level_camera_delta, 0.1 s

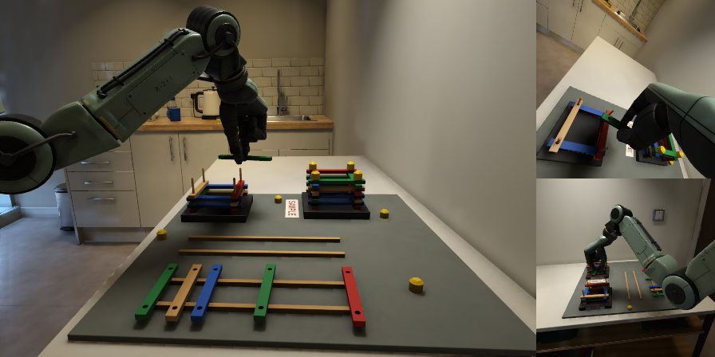R -60 139 712, 2 100 -1, 35 0 94, 1, tips 19 43 148, 22 70 150, 8 54 75, -13 52 68. Base. Camera 284, 0 26 96, 100 2 0

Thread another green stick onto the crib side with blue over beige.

R469501530501481500499t502512497i502489496m500500501r500500500 B500500500
